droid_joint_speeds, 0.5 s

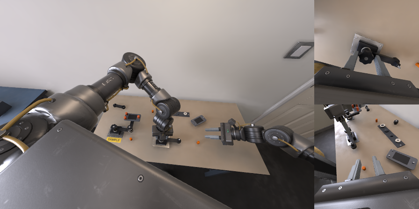R joints 61 45 -87 95 -39 22 -140, 474 -130 111, -10 82 -57, 99 12 1, 34. L joints 83 11 -117 122 -69 -20 45, 351 110 71, 0 0 -100, 46 -89 0, 48. Torso joints 814. Head 25 52. Camera 119 32 704, 56 27 -78, 43 -90 0

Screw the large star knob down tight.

[0.00, 0.00, 0.00, 0.00, 0.00, 0.00, 0.00, 0.70, -0.06, 0.03, 0.09, -0.01, -0.09, -0.01, 1.97, 0.56, 0.001, 0.00, 0.00]
